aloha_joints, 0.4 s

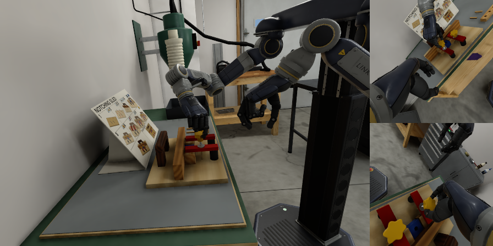R joints 24 61 -58 69 84 -88 -63, 520 -58 141, 0 0 -100, -13 99 0, 20, tips 15 23 124, 15 70 125, 6 45 62, -10 43 56, -22 42 51. L joints 51 51 -59 121 58 -95 6, 423 139 215, 0 0 -100, -77 64 0, 38, tips 15 -20 124, 24 -73 125, 7 -73 125, -10 -40 66, -21 -39 60. Torso joints 632. Base. Camera 775 545 417, -30 -90 -33, -93 35 -11
[0.884, 0.889, -1.021, 2.106, 1.013, -1.660, 0.102, 0.40, 0.015, -0.020, 0.124, 0.024, -0.073, 0.125, 0.007, -0.073, 0.125, -0.010, -0.040, 0.066, -0.021, -0.039, 0.060, 0.418, 1.071, -1.016, 1.201, 1.465, -1.541, -1.094, 0.21, 0.015, 0.023, 0.124, 0.015, 0.070, 0.125, 0.006, 0.045, 0.062, -0.010, 0.043, 0.056, -0.022, 0.042, 0.051, 0.632, 0.000, 0.000, 0.000]

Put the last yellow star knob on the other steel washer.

[0.884, 0.889, -1.021, 2.106, 1.013, -1.660, 0.101, 0.40, 0.015, -0.020, 0.124, 0.024, -0.073, 0.125, 0.007, -0.073, 0.125, -0.010, -0.040, 0.066, -0.021, -0.039, 0.059, 0.411, 1.064, -1.017, 1.184, 1.467, -1.540, -1.111, 0.05, 0.015, 0.036, 0.121, 0.017, 0.056, 0.122, 0.006, 0.044, 0.063, -0.010, 0.043, 0.056, -0.022, 0.042, 0.051, 0.632, 0.000, 0.000, 0.000]
